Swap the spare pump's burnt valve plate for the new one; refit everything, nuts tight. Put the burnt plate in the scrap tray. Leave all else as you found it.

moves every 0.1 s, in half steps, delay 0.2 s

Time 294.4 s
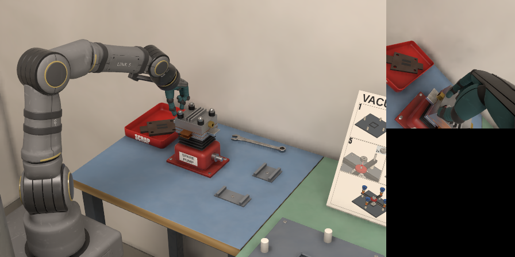C531 R480712628500600500557500582011t512522604i513555605m505537562e416643551

R521500479
R527500477
R533500481i499495499
R539500504t499500500i499491499
R540500535i500491499
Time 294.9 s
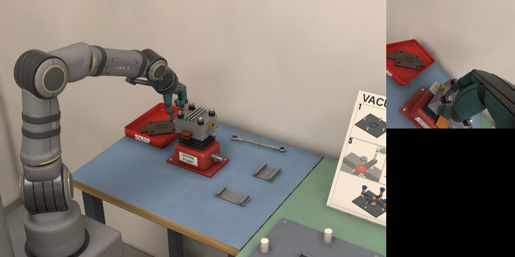C531 R481712623500600500557500582014t513523604i513562606m505537562e416642546

R528502547i500497499
R506502539i500501500
R490500526
R478500519
R476500520t503501500
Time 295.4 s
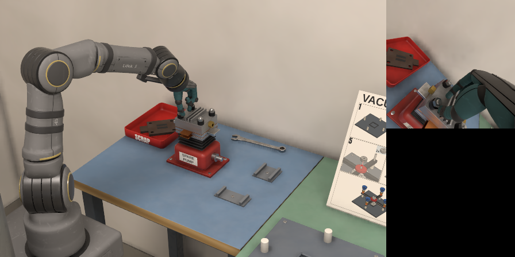C531 R487712627500600500557500582010t512523604i513554605m505537562e417644555

R470500516
R462498493t508503500
R456498470t510507500
R473500460t510509500
R496500462t503502500
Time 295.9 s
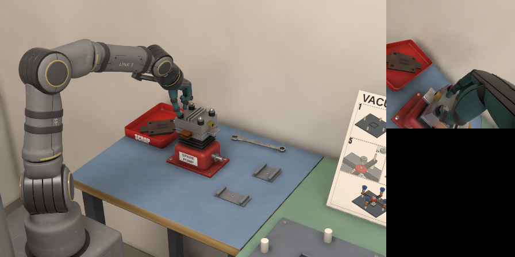C531 R482712629500600500557500582016t507517605i513555605m505537562e416644554

R514502474t500499500
R524502480t498498500
R530500478t498499500
R535500480i499496499
R539500504i499492499
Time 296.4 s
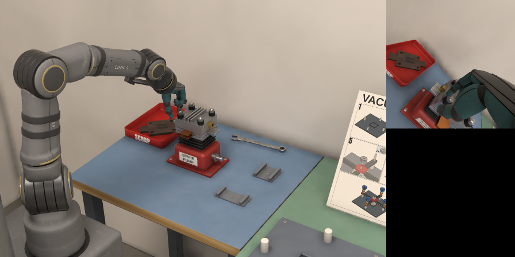C531 R479712624500600500557499582012t514523604i514559606m505537562e416642546

R540500535i500492499
R525502546i500497499
R506502539i500501500
R489500525
R479498521
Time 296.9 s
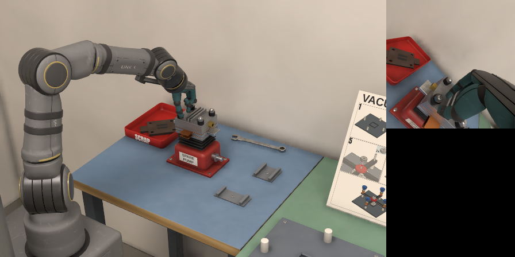C531 R486712626500600500557500582010t513523604i513554605m505537562e417644554

R474500520
R471500518t506502500
R462498493t508504500
R456498470t509507500
R473500460t510509499
